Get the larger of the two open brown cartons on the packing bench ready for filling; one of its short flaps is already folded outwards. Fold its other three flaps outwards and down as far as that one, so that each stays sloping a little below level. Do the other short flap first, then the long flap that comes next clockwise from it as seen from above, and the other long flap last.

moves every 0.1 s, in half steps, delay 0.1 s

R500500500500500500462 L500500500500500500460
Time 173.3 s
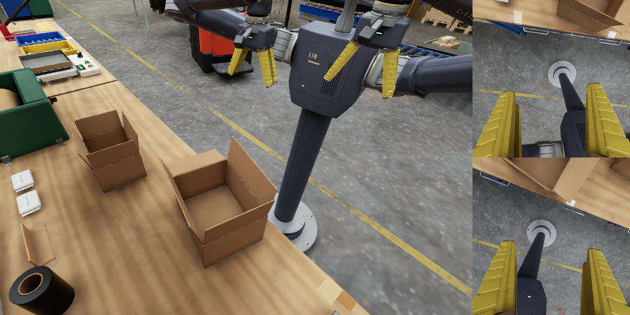C543 R515578426500600500419500558110e455539484 L578561384500600500419500558110e651531349

R491508495500502500500 L486508491500496500460
R479518487500506500500 L467518479500490500460
R464532475500510500500 L442532464499486502500
R452544467500514500500 L425542454499482502460
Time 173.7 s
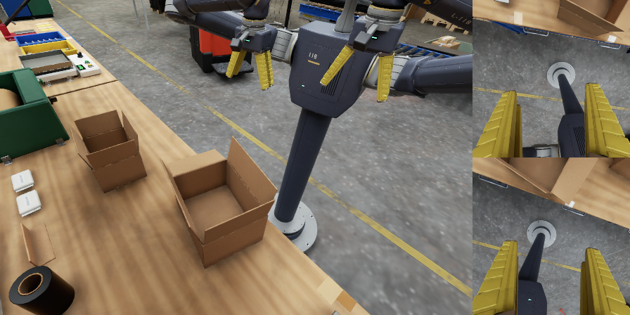C543 R511581423500600500421500561095e454542484 L571565380500600500415500553097e647532348

R445550463500514500500 L416546447499480502460
R441554461500514500500 L413548446499478502460
R442554460499514502500 L413548446497478503460
R442554460497514501500 L413548446497478503460e435534493
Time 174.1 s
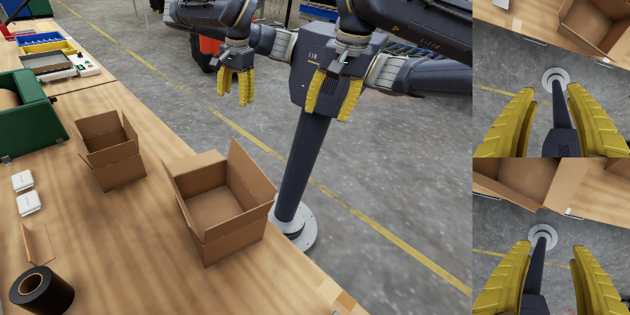C543 R501591416501600501427500568073e452547485 L556573371499600500409499541050e638536347

R442554460497514501500 L413548444499480504460
R441556461499514502500 L413548444499480504471
R444554460499514502500 L413548444497478503500
R446556461498514499500 L413548446497478503500
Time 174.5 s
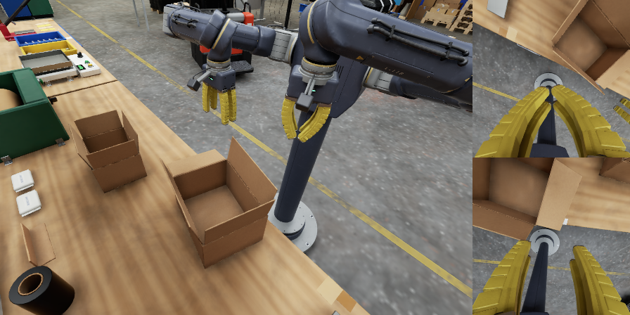C543 R487604407500600501435499576073e450555483 L536585358498600499403498525000e620544347

R445556463498514499500e495542490 L413548446497480503500
R447560463499514502500e496544486 L415550446497480503500
R452560467499514502500 L416550447499478504500
R459560472499514502500 L418550448499478504500
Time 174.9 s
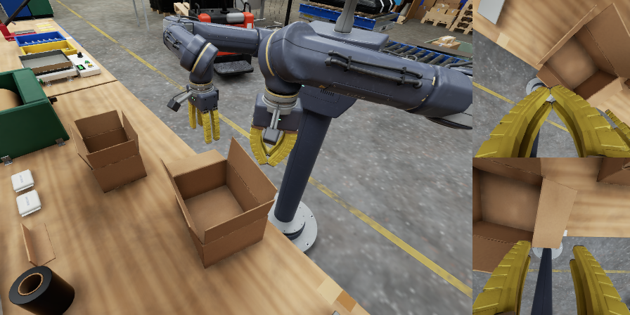C543 R476616399500600501443499582073e449564480 L518595347497600498401498510000e605550350

R469556479497514501500 L425548454497480503500
R480550485497512501500 L437546462497482503500e437540523
R486540491497510501500 L453540472497486503500
R492530493500506500500 L467532479499490504500
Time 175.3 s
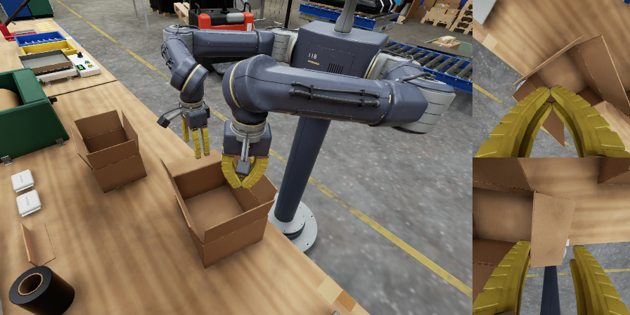C543 R471627396500600500451500587073e449571479 L505605338497600498400497497000e591558355

R495518496500504500500 L481518487
L493508496
R500502500
hold
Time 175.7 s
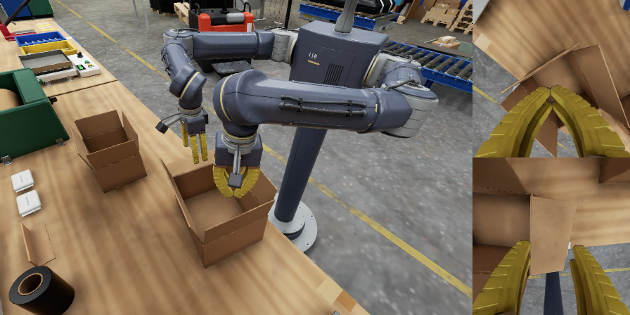C543 R471629395500600500453500588073e449572479 L502607337496600497400495495000e589560356

L500500500
R500510500 L501510498
R498524499 L501528496
R498534499 L501542496
R500534500 L501546496
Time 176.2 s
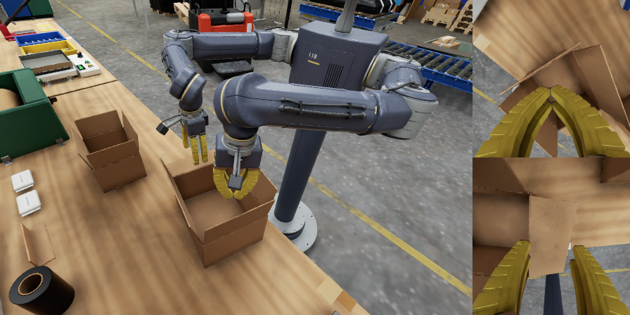C543 R470632395500600500452500588073e449574479 L503611336495600497400495496000e589563355

R502530501 L499540496
R501526498 L499530496
R501524498 L501520498
hold
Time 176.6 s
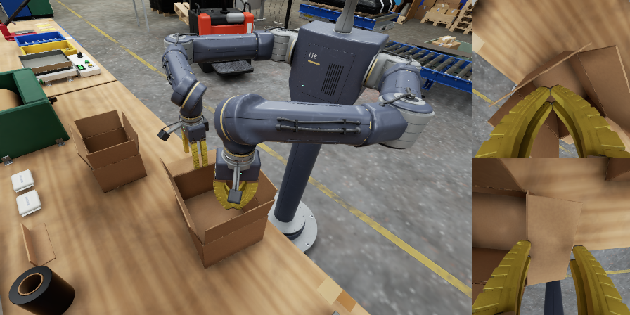C543 R471636395500600499452501588072e449577479 L503618336495600497400495496000e590567354

L499502497
hold
hold
L507500485498500499500
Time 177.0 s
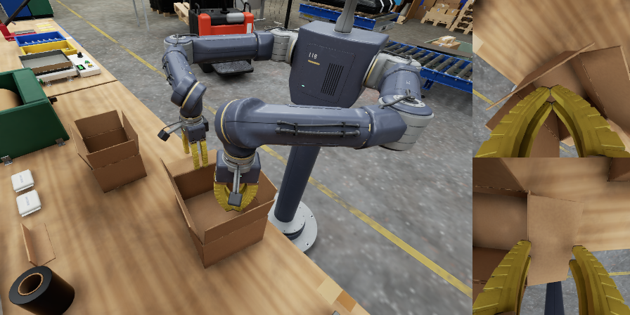C543 R471637395501600497452503588071e448577480 L503619336495600497400495496000e590567354

L519496462497500501500
L530500441
L538510430497500501500
L538526430497500503500
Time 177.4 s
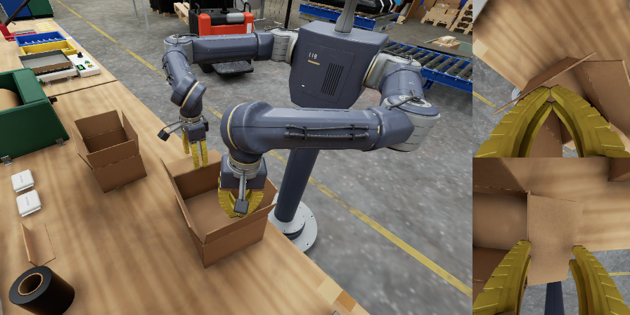C543 R471637395501600497452503588071e448577480 L507619327495600496400495495000e594567352

L535542434497500503500
L527554444497500501500
L521562456e514544490
L515560467497500501500
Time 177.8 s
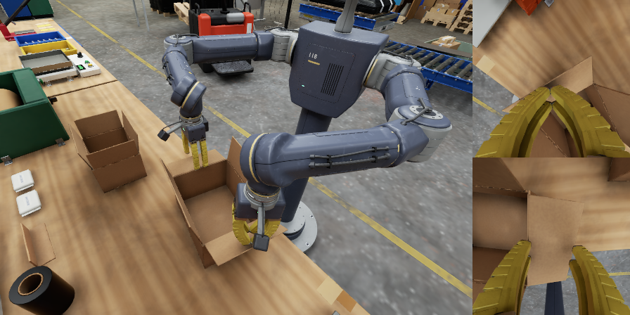C543 R471637395501600497452503588072e448577480 L514627315493600494400493496000e599573349

L511560478
L504550489
L502540494498500499500
L501526496
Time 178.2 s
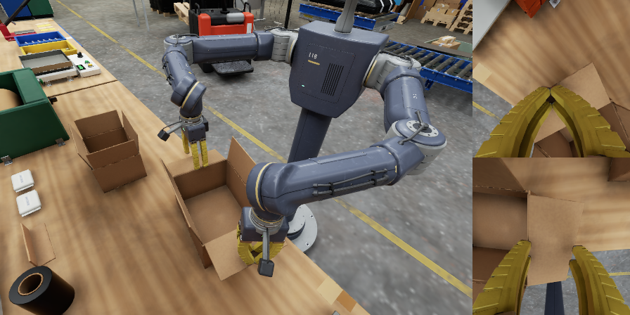C543 R471637395501600497452503588071e448577480 L516639311493599493400492496000e600580348

L500514500
L498504499
hold
hold
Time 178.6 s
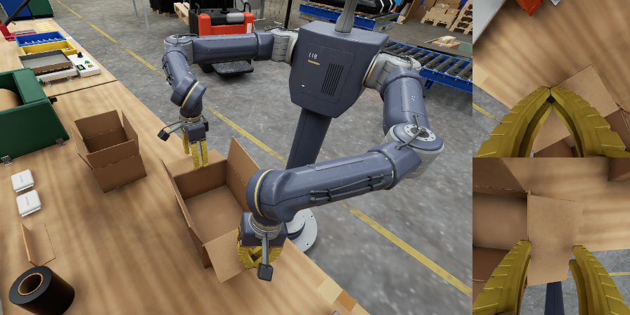C543 R471637395501600497452503588071e448577480 L516641310493599492400493496000e600581348

hold
L485482512500506500500
L470464526500510500500
L453446539497514501500
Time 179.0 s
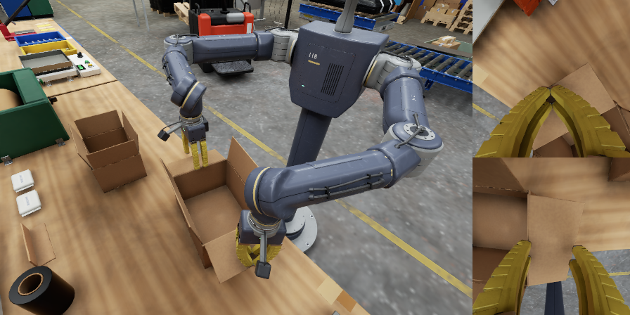C543 R471637395501600497452503588071e448577480 L514637313492599493400492499000e598579349

L444442549497514501500
L438438553497514501500
L432440558499514502500
L430450559497514503500
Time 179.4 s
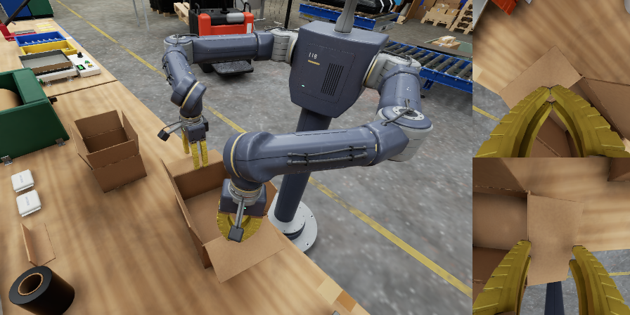C543 R471637395501600497452503588071e448577480 L501625324490599492401491510000e589571354

L427462560496516505500e448486537
L425476559496516505500
L426486558496514507500
L425490549495508509500
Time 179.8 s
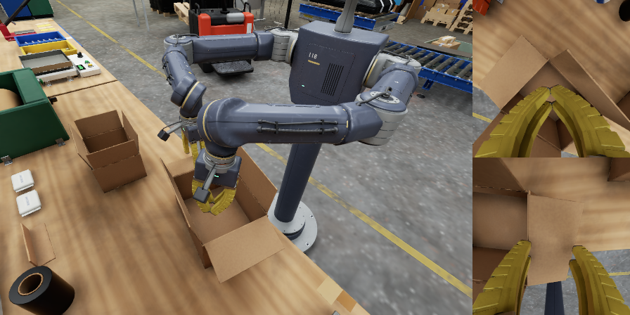C543 R471637395501600497452503588071e448577480 L486619336486599490403488521000e578568362

L425492536494502513500
L426498507490500518500
L429508480486500523500
L433522467485500525500
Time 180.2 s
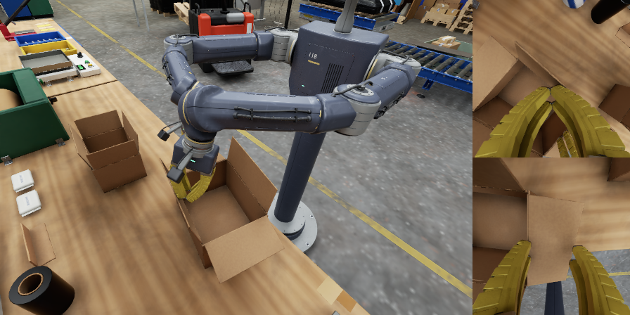C543 R471637395501600497452503588071e448577480 L471618339475595484405479523000e569570370

L436534464485500525500
L443546468486500523500
L453554472487500521500
L465558478490500518500
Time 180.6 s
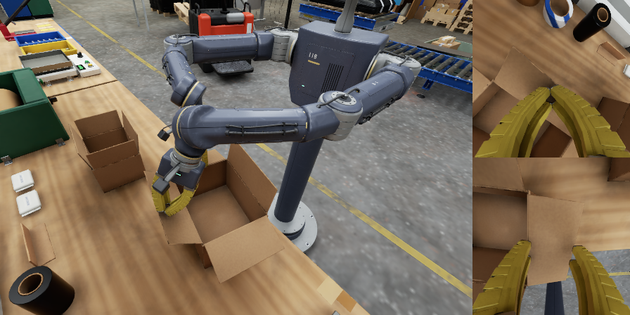C543 R471637395501600497452503588072e448577480 L459626333461589475409467526000e564579374

L476554484491500514500
L485544489495500509500
L492534493496500505500
L497520497
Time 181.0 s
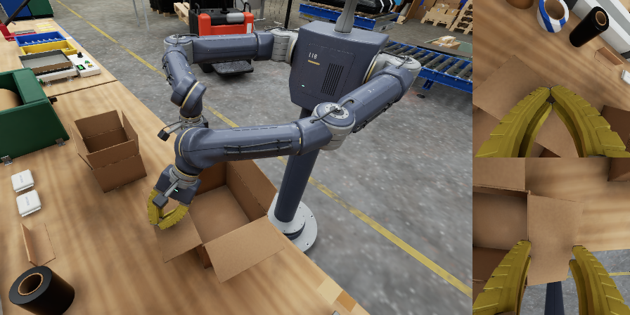C543 R471637395501600497452503588072e448577480 L455635331455585472412462527000e564586374

hold
hold
hold
L511478504504500495500
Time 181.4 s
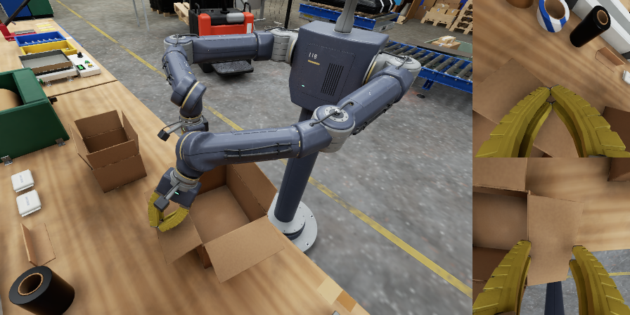C543 R471637395501600497452503588071e448577480 L456637331455584472412462527000e565586374

L524454510508500488500
L547442518513500479500
L565450526518500472500e516452482
L580456531519500468500
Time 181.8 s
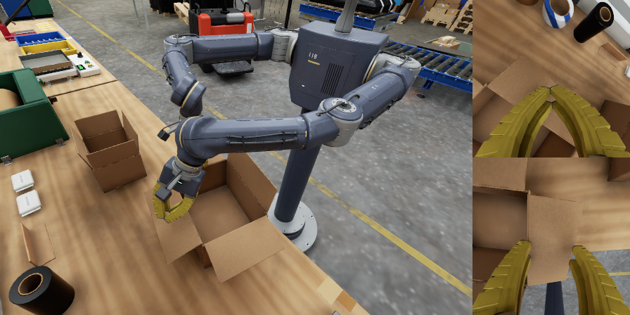C543 R471637395501600497452503588072e448577480 L462628334463590477408469525000e566580372

L587464535519500468500
L587468548519500468500
L585474560520500471500
L573482577518500472500
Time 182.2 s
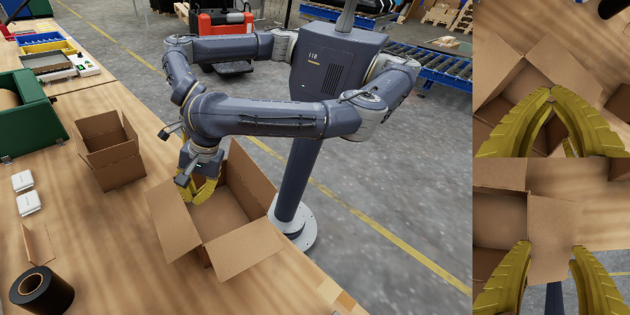C543 R471637395501600497452503588072e448577480 L482619344485598490403487522000e576568364

L563488589516500476500
L558494593513500481500e525488483
L559496587509500484500e530496478
L565500577
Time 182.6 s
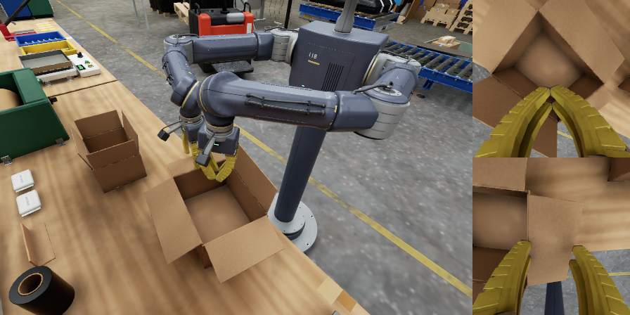C543 R471637395501600497452503588071e448577480 L495617362498600498402498521000e582565359

L569500565
L571502551
L571504545
L571514540
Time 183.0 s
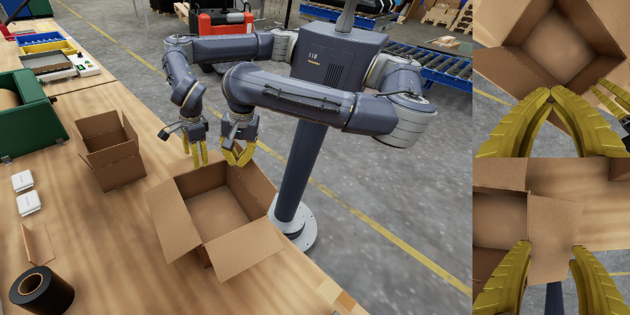C543 R471637395501600497452503588072e448577480 L509617374499600498402499521000e593565353

L570524538e547530472
L563538534
L554550528
L543558523
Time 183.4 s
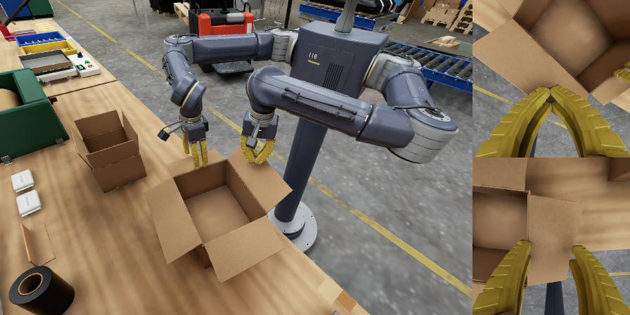C543 R471637395501600497452503588071e448577480 L523624381499600499402500521000e602572347

L532560517503500499500
L521556513
L513552506
L506544502
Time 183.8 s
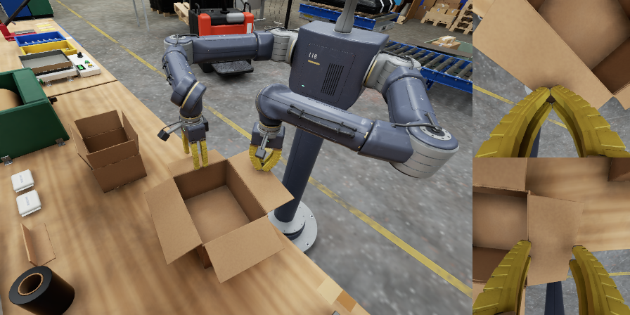C543 R471637395501600497452503588072e448577480 L528636384500600500402500521000e605580346

L502534501
L500520500
hold
hold
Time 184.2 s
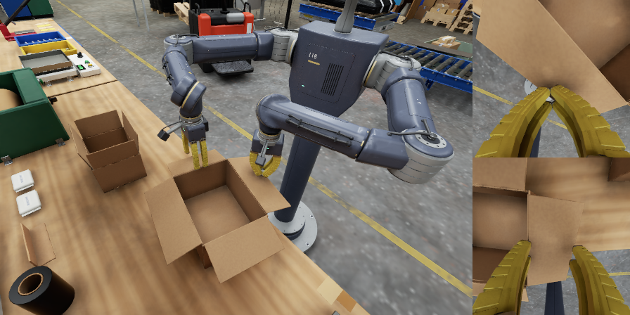C543 R471637395501600497452503588071e448577480 L528640384500600500402500521000e605583346

hold
R499492502 L500472500500500500540e498488499
R499460504506500502537 L500440500500500500540
R502422507 L506414502500500500540
R504402518e502440507 L518404504500500500540
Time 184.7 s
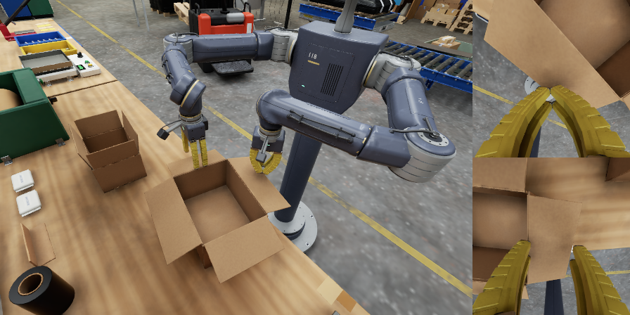C543 R471631395501600499452501588073e449572480 L528632384500600500402500521000e606577345

R510404539e495446528 L541406509500500500540
R518416561502500501500 L561416514500500500540
R520432568 L570432517501500498540
R516448565 L565448515501500498540
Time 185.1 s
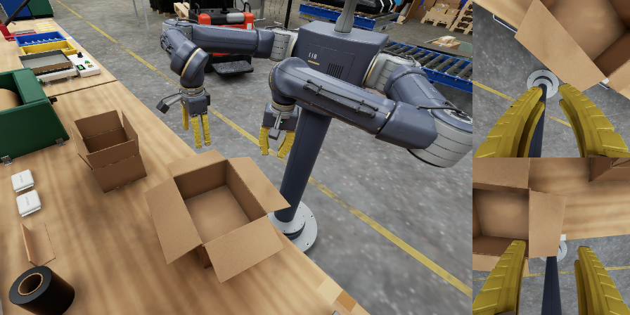C543 R473614403500600499452501588093e448564485 L536616386499600500402499521034e611567344

R513464551 L549464510501500498540
R511474535 L535476508501500498540e523492495
R506488519 L520488504501500498535
hold
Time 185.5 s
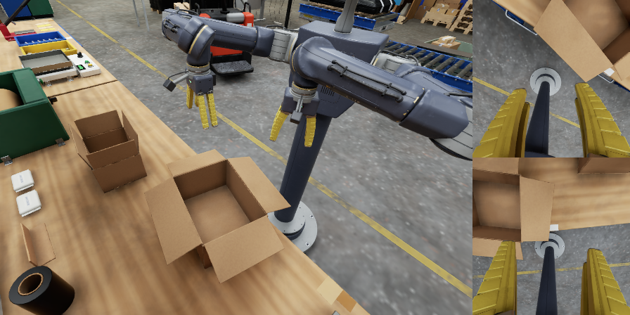C543 R476605414500600500452500588110e446558494 L547606389500600500402500521096e619562343

hold
hold
hold
hold
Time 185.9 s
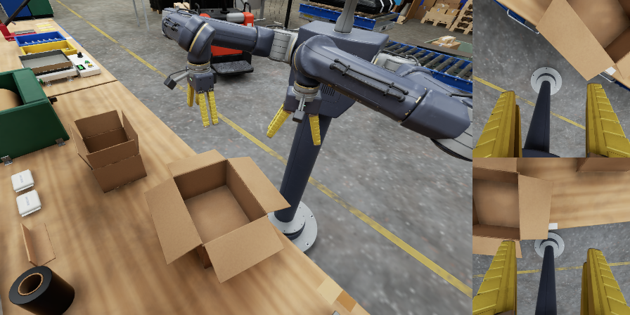C543 R476605414500600500452500588110e446558494 L548606389500600500402500521110e619562343

hold
hold
hold
hold
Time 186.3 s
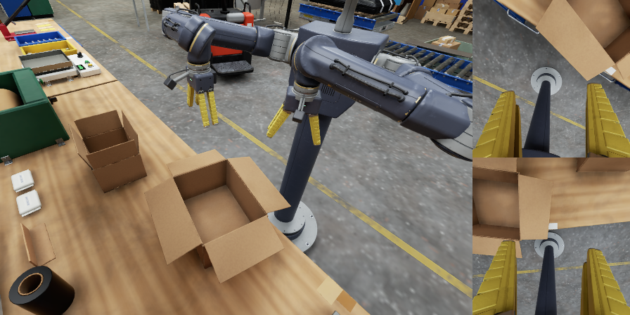C543 R476605414500600500452500588110e446558494 L548606389500600500402500521110e619562343

hold
hold
hold
hold
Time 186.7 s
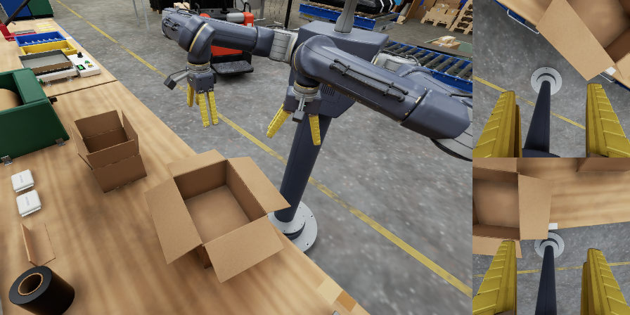C543 R476605414500600500452500588110e446558494 L548606389500600500402500521110e619562343

done
